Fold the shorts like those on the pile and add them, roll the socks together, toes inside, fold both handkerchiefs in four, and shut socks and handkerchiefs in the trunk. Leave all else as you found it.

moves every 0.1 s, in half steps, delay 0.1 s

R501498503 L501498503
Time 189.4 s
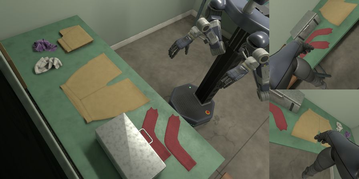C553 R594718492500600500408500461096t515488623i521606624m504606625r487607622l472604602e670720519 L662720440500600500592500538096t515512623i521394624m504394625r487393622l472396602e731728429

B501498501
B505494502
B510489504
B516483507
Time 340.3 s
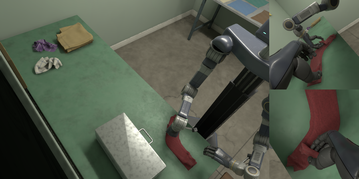C553 R595795395523564573480577439023t515528624i521566625m504566625r487565622l472568609e616755443 L638777345469590532563544436045t515483624i521423625m504423625r487423621l472421609e719761363

hold
R502498504
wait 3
R495494484497500500500t500499500i500501500m500501500r500502500l500501500
R490488470494500501500t500497500i500502500m500502500r500503500l500503500
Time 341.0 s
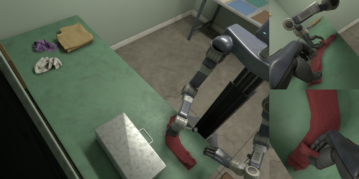C553 R595795395523564573480577439023t515528624i521566625m504566625r487565622l472568609e616755443 L638777345469590532563544436045t515483624i521423625m504423625r487423621l472421609e719761363

R492478477490500503500
R498470493484500505500t500497500i500503500m500503500r500503500l500503500
R503458510477500508500
R507450520471500508500t500498500i500503500m500503500r500503500l500502500
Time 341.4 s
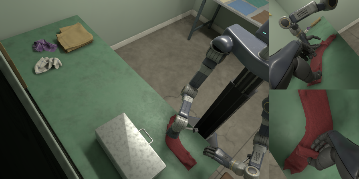C553 R594791390521570568479571433028t515525624i521568625m504568625r487569622l472571609e615754442 L638777345469590532563544436045t515483624i521423625m504423625r487423621l472421609e719761363

R510464527471500508500
R510482530471500508500t500498500m500502500l500502500
R514496538471500508500
R518504546471500508500t500498500i500501500m500501500r500501500l500502500
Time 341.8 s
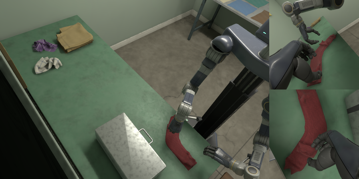C553 R595784394516585551475553419033t515523624i521571625m504571625r487572622l472573609e620760452 L638777345469590532563544436045t515483624i521423625m504423625r487423621l472421609e719761363

R523508552470500510500
R525510556470500510500t500498500i500502500m500501500r500502500
R522512554471500508500l500501500
R520516547471500508500m500501500
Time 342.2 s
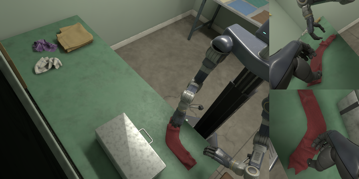C553 R600786404509595530471531409036t515522624i521572625m504572625r487573622l472575609e637766469 L638777345469590532563544436045t515483624i521423625m504423625r487423621l472421609e719761363

R517518538474500508500
R513522530477500508500
R508530523481500506500
R505538516486500505500
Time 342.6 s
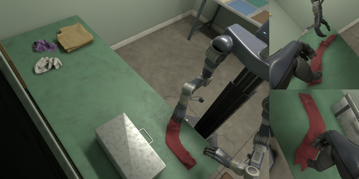C553 R603790411503599510470511405037t515521624i521573625m504573625r487574622l472575609e656764482 L638777345469590532563544436045t515483624i521423625m504423625r487423621l472421609e719761362

R504546511489500504500
R503546510490500503500
R502530507493500502500
hold
